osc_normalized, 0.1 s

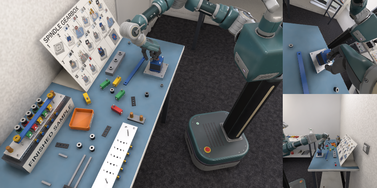R 521 -139 115, 0 2 -100, -99 -13 0, 21, tips 15 29 125, 24 65 126, 6 64 125, -10 40 62, -22 40 55. Base. Camera 713 699 915, -11 -60 -79, -99 17 0

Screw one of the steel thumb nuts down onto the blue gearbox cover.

[-0.003, 0.001, 0.000, 0.001, 0.002, 0.328, 0.57, 0.000, 0.000, 0.000, 0.000, 0.000, 0.000, 0.000, 0.000, 0.000, 0.000, 0.007, 0.002, 0.000, 0.000, 0.000, 0.000, 0.000, 0.000]
